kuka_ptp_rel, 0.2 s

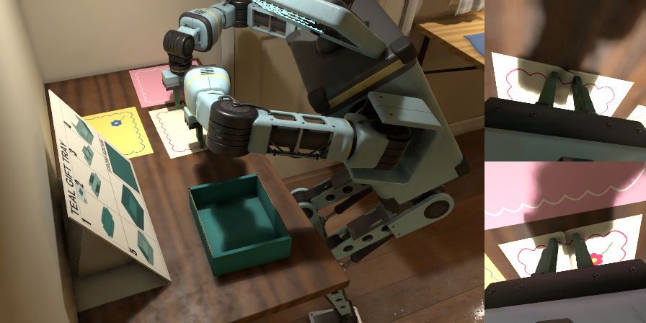R joints 127 47 -91 103 90 -89 -52, 534 -242 13, 0 0 -100, -95 -30 0, 26. L joints 137 6 -103 95 100 -78 14, 465 -38 13, 0 1 -100, 95 30 0, 26. Torso joints 265. Base. Camera 473 998 823, -8 -76 -65, -100 9 2

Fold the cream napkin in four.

R: GRIP(26.0)
L: PTP_REL {A1 -0.03, A2 0.06, A3 0.02, A4 -0.01, A5 -0.04, A6 0.03, A7 -0.06}
